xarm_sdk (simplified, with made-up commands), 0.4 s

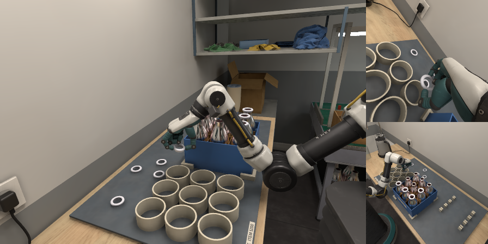R 570 -215 1055, 9 1 -100, 96 28 9, 21, tips 17 22 106, 17 72 107, 7 43 72, -10 41 64, -21 39 58. Base. Camera 408 422 1409, 20 -91 -36, -98 -20 -5
arm.set_servo_cartesian([569.5, -214.8, 1054.8, 174.8, 0.8, 106.1])
arm.set_gripper_position(182)
arm.move_thumb(16.9, 21.9, 106.4)
arm.move_index(16.8, 71.6, 107.0)
arm.move_middle(6.6, 43.4, 72.1)
arm.move_ring(-10.0, 40.6, 64.2)
arm.move_little(-21.0, 39.2, 58.0)
base.move(0.0, 0.0, 0.0)

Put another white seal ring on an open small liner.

arm.set_servo_cartesian([499.0, -282.0, 1097.5, 174.6, 0.4, 105.7])
arm.set_gripper_position(181)
arm.move_thumb(16.9, 22.1, 106.3)
arm.move_index(16.6, 71.1, 106.9)
arm.move_middle(6.6, 43.4, 71.4)
arm.move_ring(-10.2, 40.7, 63.5)
arm.move_little(-20.6, 39.2, 58.1)
base.move(0.0, -0.1, 0.0)
